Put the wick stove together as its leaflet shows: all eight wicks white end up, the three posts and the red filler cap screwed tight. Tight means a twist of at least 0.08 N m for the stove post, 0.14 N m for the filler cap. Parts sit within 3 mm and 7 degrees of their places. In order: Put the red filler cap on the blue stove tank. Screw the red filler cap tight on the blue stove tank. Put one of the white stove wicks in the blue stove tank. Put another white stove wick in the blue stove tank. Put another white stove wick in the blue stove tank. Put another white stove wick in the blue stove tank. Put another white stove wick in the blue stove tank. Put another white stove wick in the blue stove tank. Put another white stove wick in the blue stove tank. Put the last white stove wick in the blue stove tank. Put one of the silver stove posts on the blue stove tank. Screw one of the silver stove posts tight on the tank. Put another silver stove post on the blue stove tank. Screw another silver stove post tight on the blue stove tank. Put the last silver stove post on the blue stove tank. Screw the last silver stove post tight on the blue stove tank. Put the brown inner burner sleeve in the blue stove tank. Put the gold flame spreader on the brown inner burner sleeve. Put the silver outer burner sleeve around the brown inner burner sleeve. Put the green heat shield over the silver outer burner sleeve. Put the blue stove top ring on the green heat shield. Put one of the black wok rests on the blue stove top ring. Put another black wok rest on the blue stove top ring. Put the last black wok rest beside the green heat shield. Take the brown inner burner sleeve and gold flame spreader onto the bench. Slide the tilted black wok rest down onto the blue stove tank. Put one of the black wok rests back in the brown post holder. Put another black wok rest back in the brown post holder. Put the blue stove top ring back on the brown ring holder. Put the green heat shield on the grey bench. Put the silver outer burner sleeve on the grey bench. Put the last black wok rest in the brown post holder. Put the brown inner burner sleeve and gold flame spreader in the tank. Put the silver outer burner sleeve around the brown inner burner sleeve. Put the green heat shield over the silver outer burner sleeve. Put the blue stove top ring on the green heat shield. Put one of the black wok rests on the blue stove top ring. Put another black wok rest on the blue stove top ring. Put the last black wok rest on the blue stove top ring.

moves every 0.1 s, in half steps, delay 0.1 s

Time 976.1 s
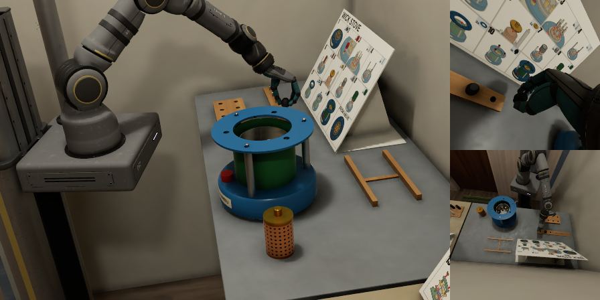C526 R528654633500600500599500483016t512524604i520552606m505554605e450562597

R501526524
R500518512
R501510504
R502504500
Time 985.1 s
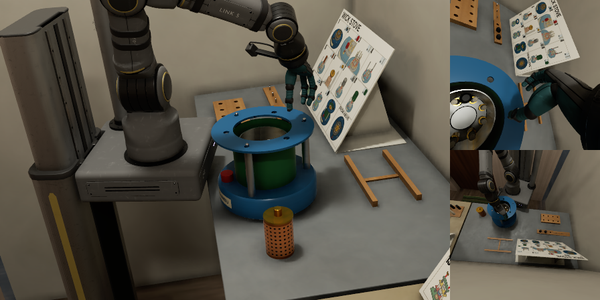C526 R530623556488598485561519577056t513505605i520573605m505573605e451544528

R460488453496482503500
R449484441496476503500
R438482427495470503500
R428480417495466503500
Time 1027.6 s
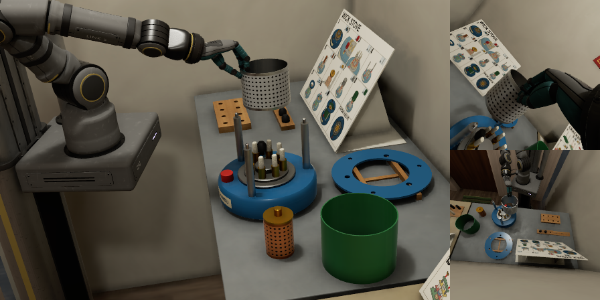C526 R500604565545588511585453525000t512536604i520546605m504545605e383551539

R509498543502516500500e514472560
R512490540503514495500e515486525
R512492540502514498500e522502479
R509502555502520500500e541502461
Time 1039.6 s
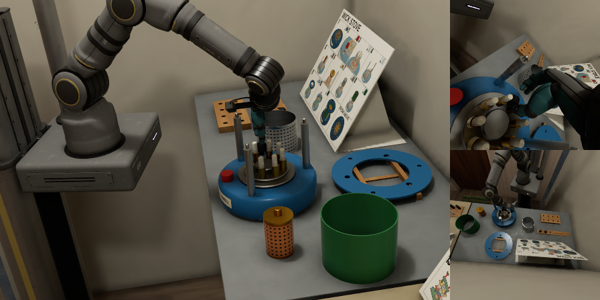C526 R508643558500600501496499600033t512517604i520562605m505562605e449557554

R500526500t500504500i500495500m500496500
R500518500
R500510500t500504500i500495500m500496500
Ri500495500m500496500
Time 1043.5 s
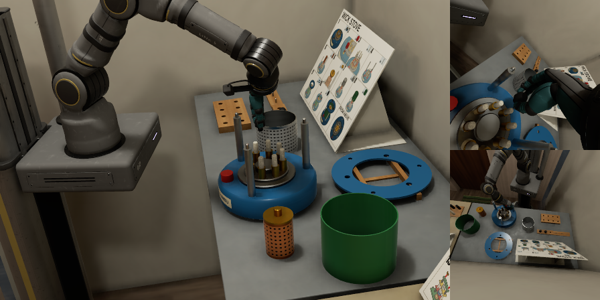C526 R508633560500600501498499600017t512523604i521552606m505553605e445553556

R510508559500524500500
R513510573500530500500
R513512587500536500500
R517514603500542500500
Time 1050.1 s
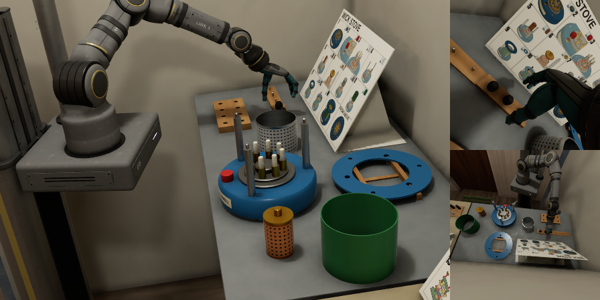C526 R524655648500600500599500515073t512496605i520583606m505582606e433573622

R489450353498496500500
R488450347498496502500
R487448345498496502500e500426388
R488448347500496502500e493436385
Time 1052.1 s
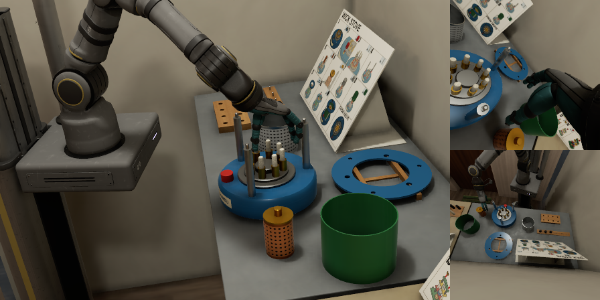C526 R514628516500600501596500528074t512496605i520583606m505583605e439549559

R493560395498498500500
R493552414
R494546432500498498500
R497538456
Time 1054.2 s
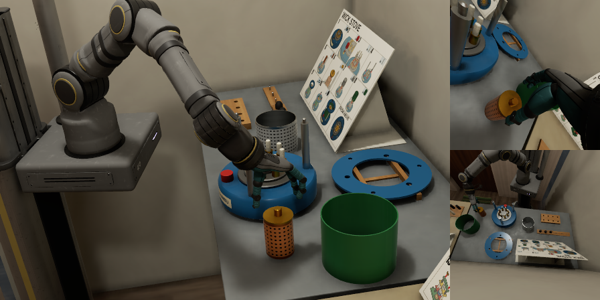C526 R513644494501600500595499530074t512496605i520583606m505583605e450564542

R500534500t500501500m500499500
R502540500t500503500i500499500m500498500
R502542500t500508501i500497501m500496500
R500540500t500499500i500499500m500498500
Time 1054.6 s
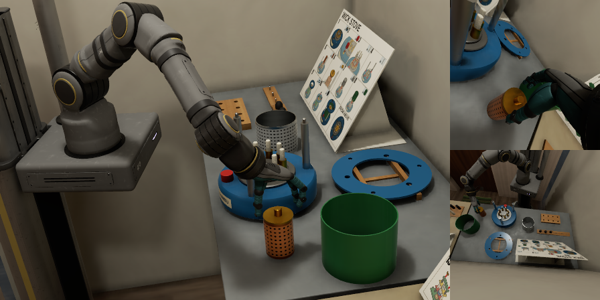C526 R513650494500600500595499530069t513499605i520581606m505581605e451566541

R500532500t500501499i500497499m500495500
R500524500i500499499m500495500
Ri500497499
Rt500503500i500495500m500495500
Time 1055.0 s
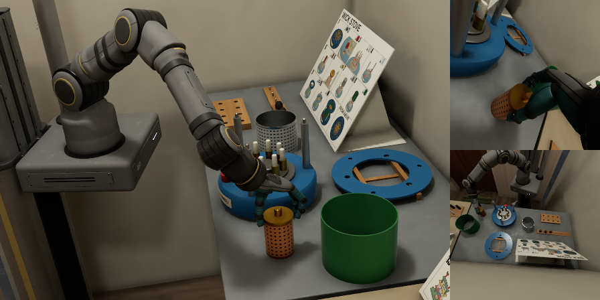C526 R513656494500600500595499530063t513501605i520579605m505575605e452569539

R500500500t500505500m500495500
Rt500505500i500494500m500495500
R500500500t500499500i500495500m500495500
Rt500498500i500495500m500500499
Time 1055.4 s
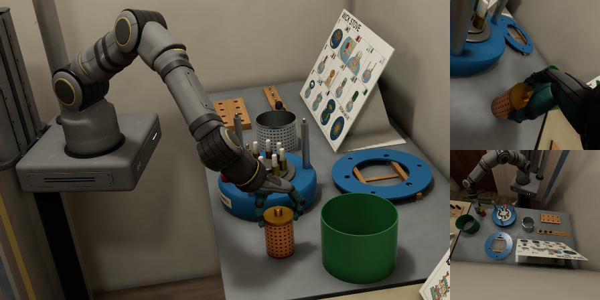C526 R513656494501600500595499530055t513504604i520572605m505571606e452569539

Ri500495500
Ri500495500m500501500
Rt500503500i500499500m500499500
Rt500510500i500497500m500495500
Rt501517500i499494500m500492499
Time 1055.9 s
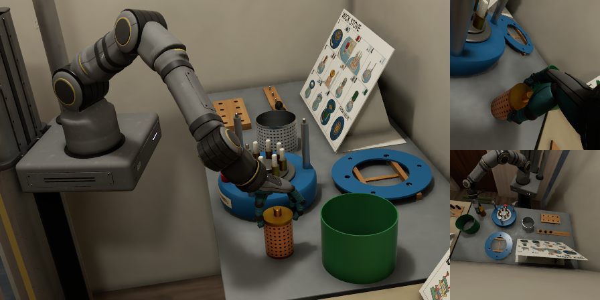C526 R513656494501600500595499530055t513502604i520568605m505570605e452569539

Rt501518500i499492500m500492499
Rt501518499i499490499m500491499
R500498500
R500488500
R500474502e501490514
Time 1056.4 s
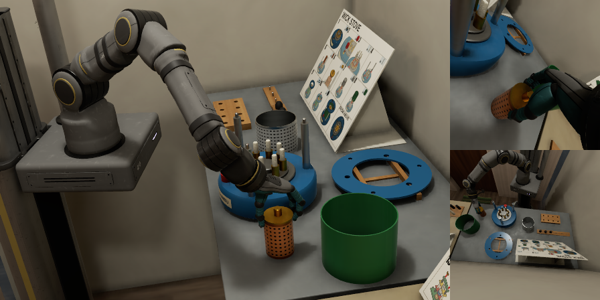C526 R513656494501600500595499530051t513504605i520568606m505569605e452569539

R500456508
R500444518
R498432531500500502500
R498420539
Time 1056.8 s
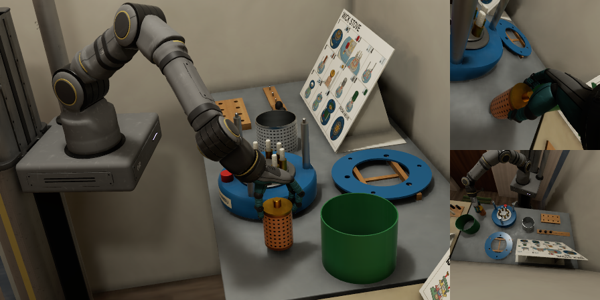C526 R513650495501600500595499530051t513504605i520568606m505568605e452566542

R497408547
R497398554500500500500
R498392560
R496388562
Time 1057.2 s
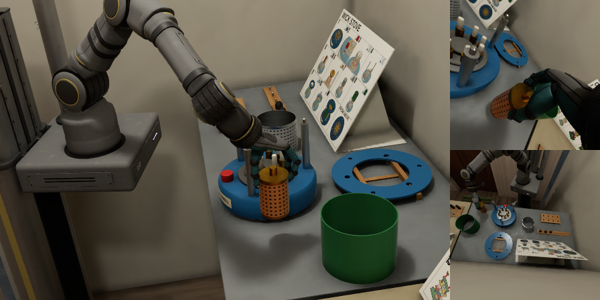C526 R512635503500600500595500530051t513504605i520568606m505568605e446556550

R496390562
R496396560
R496412562
R498430564
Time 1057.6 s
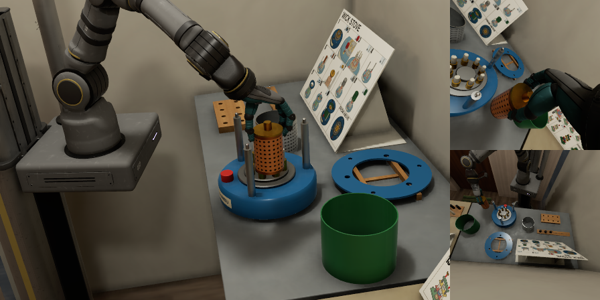C526 R511616514500600500595500530051t513504605i520568606m505568605e436547558

R498456572
R497478576500502500500
R494504583
R495526585
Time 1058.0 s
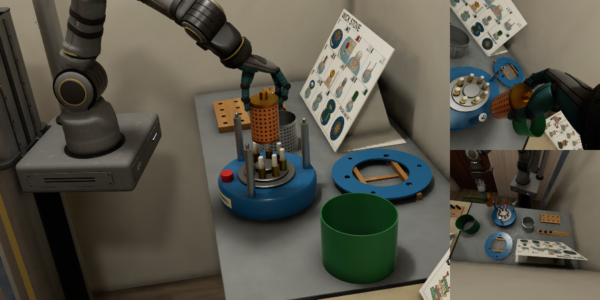C526 R511606526500600500595500530051t513504605i520568606m505568605e427542564

R496546580
R496556570
R497556556
R497552544
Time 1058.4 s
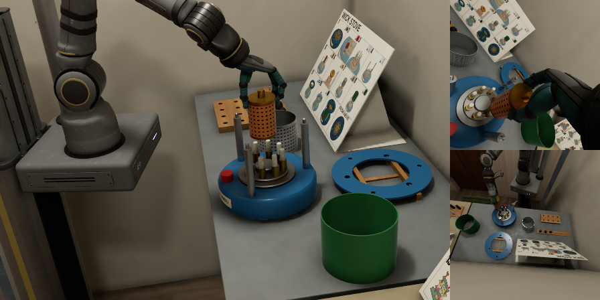C526 R510613541500600500596500529051t513504605i520568606m505568605e421540566

R498542529
R499532516
R502518508
R501510504
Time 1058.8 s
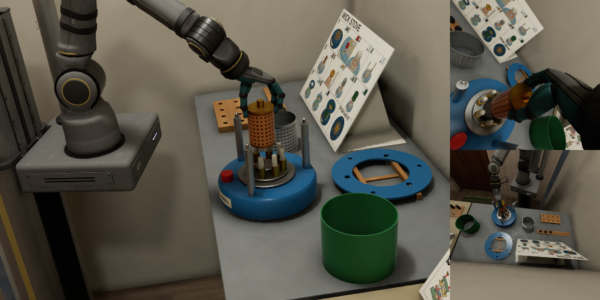C526 R509621547500600500596500529051t513504605i520568606m505568605e422540567

hold
hold
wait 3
R500506500
R500514500498500498500
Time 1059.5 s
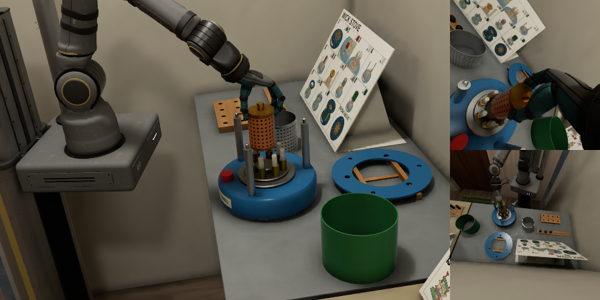C526 R509623547500600500596500529051t513504605i520568606m505568605e422540567

R500524500
R502528500498500498500
R502534500
R502538500
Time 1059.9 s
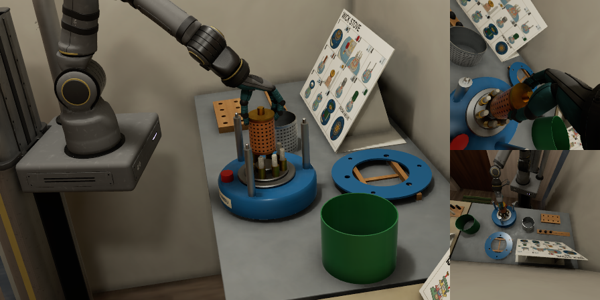C526 R509626548501600499596499529051t513504605i520568606m505568605e423541567

R500540500
R500540498
R500534498
R500530498
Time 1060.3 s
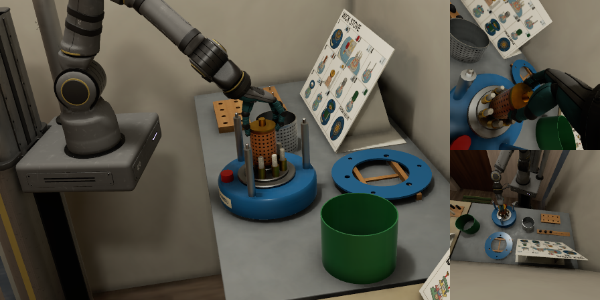C526 R510633548501600498596499529051t513504605i520568606m505568605e427542567

R500522500
R500518500
hold
hold
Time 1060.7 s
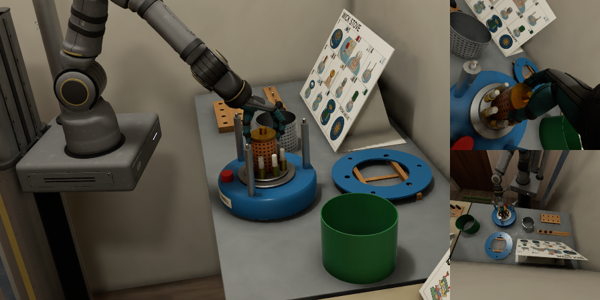C526 R510638548501600498596499529051t513504605i520568606m505568605e430543566

hold
Rt500513499i499493499m500494498
R500498498t500505500i500498500m500498500
Rt500499500i500501500m500501500
Rt500499500i500501500m500501500
Rt500498500i500502500m500502500
Rt500498500i500502500m500502500
Rt500494500i500507500m500507500
Ri500510500m500509500
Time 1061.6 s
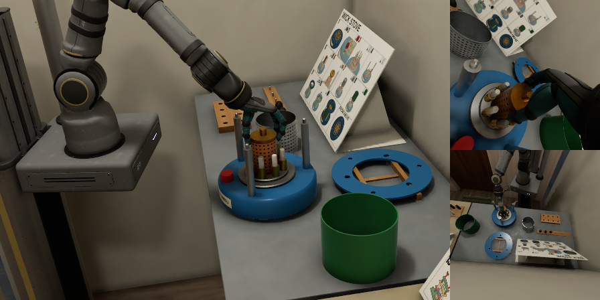C526 R509638548501600498596499529057t513501604i521571606m505572606e430543566

R500500500t500497500
Rt500501500
Ri499501500
R500496500
R500482500
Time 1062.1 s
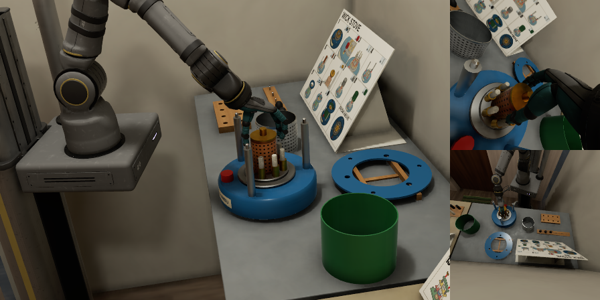C526 R509638548501600498596499529069t513498604i520580606m505580606e430543566

R500470500e486494511
R502472498e491496518
Re503500524
Re509504527
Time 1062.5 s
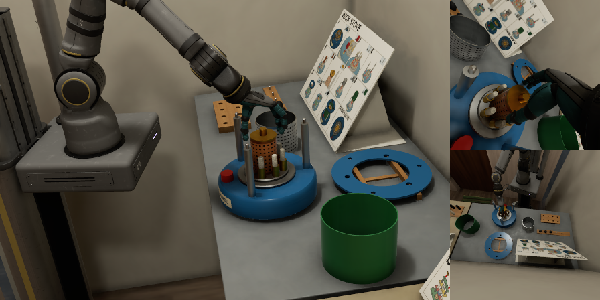C526 R509634548501600498596499529069t513499604i520580606m505580606e428542568

Re515504532
R500500500e515506536
Re518508541
Re522514547
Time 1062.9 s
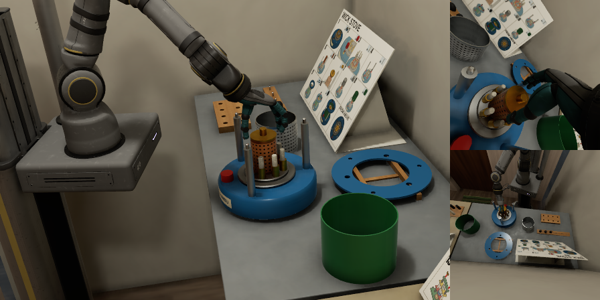C526 R509634548501600499596499529069t513499604i520580606m505580606e431543573

Re527518552
R502488500t500505500i500496500m500495500e518516547
R502466500t500511500i500491500m500490500e494502530
R501450506500506498500t500512500i500489500m500489500e470490512
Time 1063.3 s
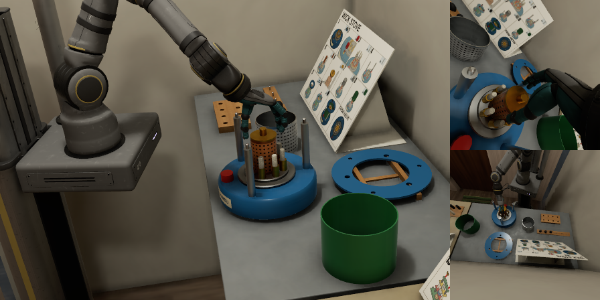C526 R509633548501600498596499529067t513499605i520579606m505579606e434546581

R502452520501512496500t500511500i500490500m500488500
R506464538503522493500t500511500i500490500m500488500
R511478557502530491500t500510500i500489500m500488500
R513488575504538487500t500509500i500492500m500494500e441488522
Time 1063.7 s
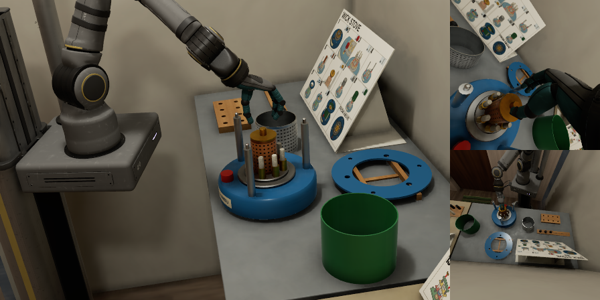C526 R510625551503600499597497523040t513513605i520567606m505565606e428543583

R515498593501548484500t500503500i500494500m500495500
R513506605500554482500t500503500i500496500
R510518612498558480500t500502499i500497499m500497499
R509528615498556480500t500502500m500500499e461590671
